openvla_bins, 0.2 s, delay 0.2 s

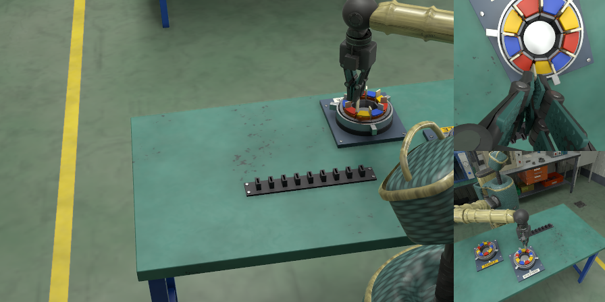R 337 -155 1943, 6 79 61, 84 29 -46, 2. Base. Camera 1234, -6 -79 -61

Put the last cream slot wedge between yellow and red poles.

128 137 135 128 128 128 0 128 128 128
